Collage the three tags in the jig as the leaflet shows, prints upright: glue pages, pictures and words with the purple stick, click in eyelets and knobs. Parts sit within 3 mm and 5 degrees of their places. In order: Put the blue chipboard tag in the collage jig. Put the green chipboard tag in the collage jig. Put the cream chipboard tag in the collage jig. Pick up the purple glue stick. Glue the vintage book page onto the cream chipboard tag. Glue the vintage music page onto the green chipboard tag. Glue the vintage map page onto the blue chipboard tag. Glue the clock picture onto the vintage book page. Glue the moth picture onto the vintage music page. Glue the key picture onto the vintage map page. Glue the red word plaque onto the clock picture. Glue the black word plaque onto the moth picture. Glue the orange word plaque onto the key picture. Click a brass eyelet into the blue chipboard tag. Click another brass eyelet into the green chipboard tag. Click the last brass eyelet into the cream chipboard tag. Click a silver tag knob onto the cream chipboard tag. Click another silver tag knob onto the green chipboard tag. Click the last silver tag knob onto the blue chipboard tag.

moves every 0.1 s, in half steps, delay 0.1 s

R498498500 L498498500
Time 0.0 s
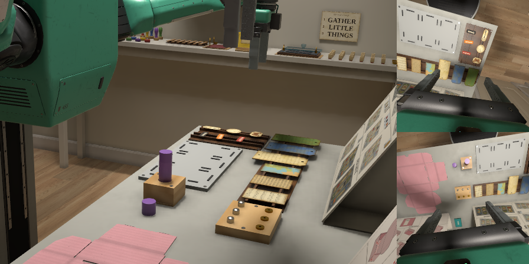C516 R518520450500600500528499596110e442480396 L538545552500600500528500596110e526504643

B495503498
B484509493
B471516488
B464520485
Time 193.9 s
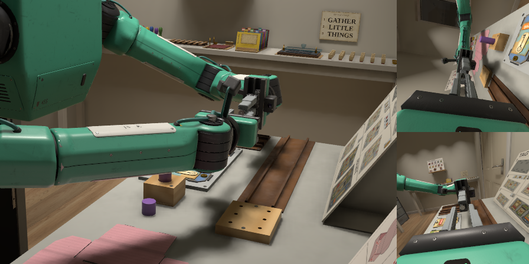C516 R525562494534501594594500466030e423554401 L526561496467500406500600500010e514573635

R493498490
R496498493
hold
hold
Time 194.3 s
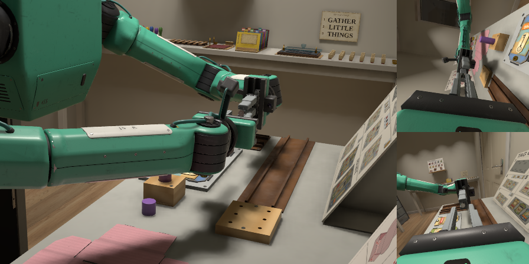C516 R525562492534501594594500466030e421554401 L526561496467500406500600500010e514573635

hold
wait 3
R493498490487500504500
R488496474472500511500
R483492459460500514500
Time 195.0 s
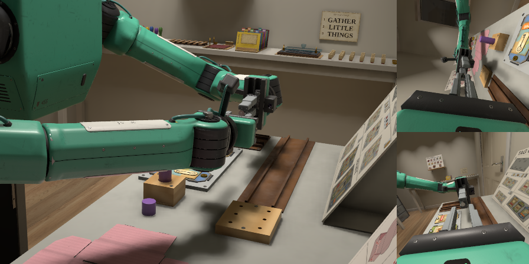C516 R524562489533511594594500466030e420547399 L526561496467500406500600500010e514573635

R481492449455500516540 L496498501502500499500
R475490437449500518540e483396484 L488502502511500497500
R468490430446500521540e481398491 L478508503522500491500e510476505
R461488426444500521540e480408496 L463512503534500488500e533408513
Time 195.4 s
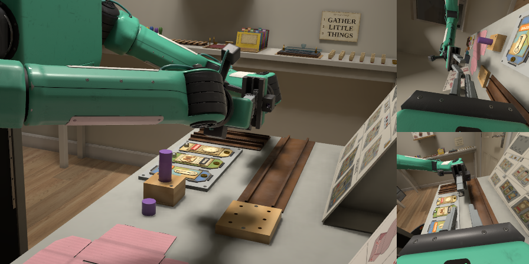C516 R519560476529548582594500466030e416526395 L523562496467509406503600508010e516569636

R457490425441500520540e484418501 L452514502540502486500e547364511
R452490423437498521540 L445516506543502483500e542356500
R452490423438498523540 L437520506547500482500e534350481
R453488427442500522534 L436520509551500481500e528338460
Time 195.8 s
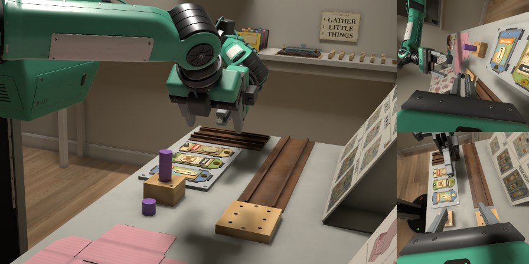C516 R509558459519583552594500466097e411509396 L512566496469541414514591538010e525538636

R454488430444500521500 L434522510553500482500e516340437
R459490441446498521500 L435520511555500481500e504346424
R467490452451498519500 L437520513554500479500e492366406
R476490463458498515500 L439522512554500479500e483384396
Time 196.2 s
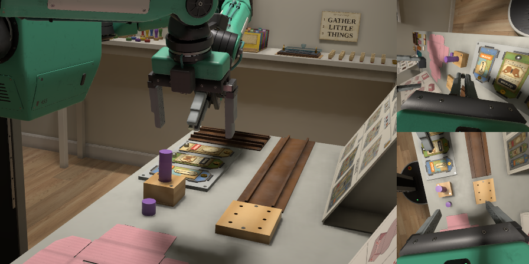C516 R501556446508598520594500466110e411501397 L500570498476571434524570567010e527512626

R482494476466498512500 L441528514555500481500e478408387
R488498489480498508500 L453540512551500482500e473430385
R496498499 L463548509547500482500e471452383
L473550508543500483500
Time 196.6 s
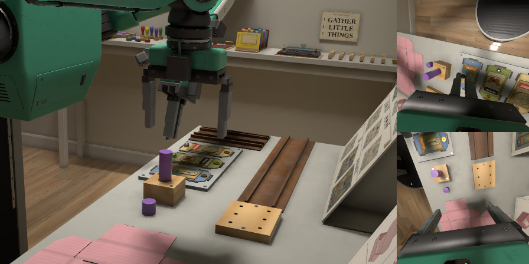C516 R498555441500600500594500467110e414495400 L487579500490595471532531590010e520488596

L482544510540500486500
L488530510536500487500
L492520509528500489500
L495510506515500493500
